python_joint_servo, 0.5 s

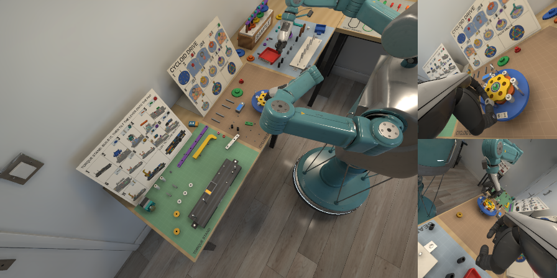R joints 99 41 -77 76 116 -80 -59, 565 -178 126, 0 0 -100, -6 100 0, 10, tips 18 29 106, 17 65 108, 6 43 74. L joints 111 24 -105 126 60 -101 129, 463 103 69, 4 2 -100, -89 -45 -4, 2, tips 17 -34 106, 19 -57 108, 7 -44 64. Torso joints 210. Base. Camera 283 739 916, 36 -33 -87, -83 -55 -13
right.servo_j([1.721, 0.712, -1.344, 1.335, 2.028, -1.388, -1.028])
right.gripper.move(0.010)
right.move_thumb(0.018, 0.029, 0.106)
right.move_index(0.017, 0.065, 0.108)
right.move_middle(0.006, 0.043, 0.074)
left.servo_j([1.946, 0.417, -1.825, 2.207, 1.041, -1.769, 2.244])
left.gripper.move(0.002)
left.move_thumb(0.017, -0.034, 0.106)
left.move_index(0.019, -0.057, 0.108)
left.move_middle(0.007, -0.044, 0.064)
torso.move(0.210)
base.move(0.000, 0.000, 0.000)

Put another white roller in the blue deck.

right.move_index(0.018, 0.065, 0.108)
left.servo_j([1.938, 0.416, -1.831, 2.209, 1.032, -1.767, 2.249])
left.gripper.move(0.000)
left.move_thumb(0.018, -0.035, 0.105)
left.move_index(0.019, -0.053, 0.106)
